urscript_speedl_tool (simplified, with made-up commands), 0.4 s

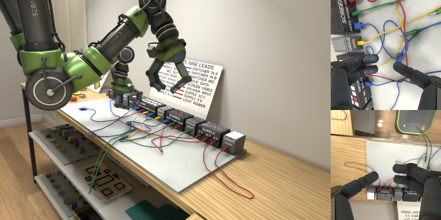R 16 170 658, -1 100 0, -82 -1 58, 25, tips 0 -22 130, 12 20 131, -12 21 131. L -121 347 1009, 42 90 13, -76 43 -49, 25, tips 0 22 129, 12 -21 131, -12 -21 131. Base. Camera 447, 2 33 95, 100 -7 0

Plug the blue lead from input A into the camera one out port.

right: speedl(in_tool([0.000, 0.000, 0.000, 0.00, 0.00, 0.00]), a=5)
right: rq_move(204)
right: set_thumb([0.000, 0.000, 0.000])
right: set_index([0.000, 0.000, 0.000])
right: set_middle([0.000, 0.000, 0.000])
left: speedl(in_tool([-0.072, 0.031, 0.032, -0.06, -0.06, 0.06]), a=5)
left: rq_move(203)
left: set_thumb([0.000, 0.000, 0.000])
left: set_index([0.000, 0.000, 0.000])
left: set_middle([0.000, 0.000, 0.000])
set_base([0.000, 0.000, 0.000])
